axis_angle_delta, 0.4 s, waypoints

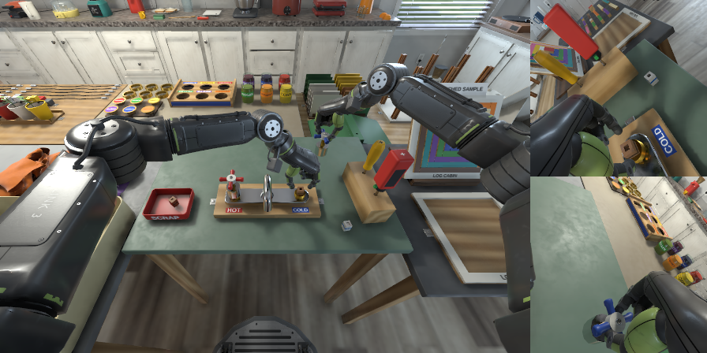R 630 -190 994, -1 0 -100, 70 72 -1, 10, tips 15 29 124, 16 64 125, 7 45 63, -10 43 56, -22 42 51. L 483 -107 925, 0 0 -100, 1 100 0, 22, tips 15 -21 124, 16 -73 125, 6 -43 74, -10 -41 66, -21 -39 59. Base. Head 0 48. Camera 104 -2 1389, 67 0 -75, 0 -100 0

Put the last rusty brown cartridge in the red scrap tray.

right position: 0.0 0.0 0.1; gripper: 0.0; thumb: 0.2 1.7 -0.5; index: 0.2 -1.7 -0.6; middle: 0.0 0.0 0.1; ring: 0.0 0.0 0.0; little: 0.0 0.0 0.0
left position: 0.1 0.0 -1.9; rotation: -0.37 -0.79 0.49 0.1; thumb: 0.0 0.0 0.0; index: 0.0 0.0 0.0; middle: 0.0 0.0 0.0; ring: 0.0 0.0 0.0; little: 0.0 0.0 0.0
base: 0.0 0.0 0.0
